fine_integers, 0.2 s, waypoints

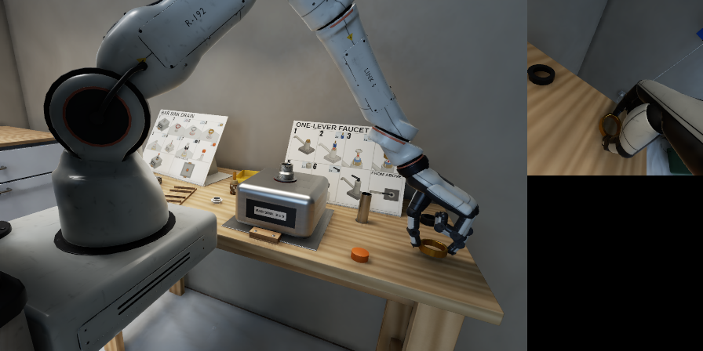R 487 -508 857, 0 -2 -100, 0 -100 2, 33, tips 22 28 177, 21 102 178, 9 61 95, -14 57 85, -30 58 76. Base. Camera -200 -336 1181, 88 36 -29, 39 -92 5
48671,-50823,85700,31193,-8,38,3251,2151,2763,17654,2121,10152,17765,932,6137,9493,-1352,5730,8510,-2980,5775,7642,0,0,0

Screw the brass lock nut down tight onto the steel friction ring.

48734,-49715,88419,31215,264,-52,1761,2304,4762,17288,2362,8337,17386,932,6137,9093,-1452,5830,8110,-2980,5875,7342,-15,-11,0
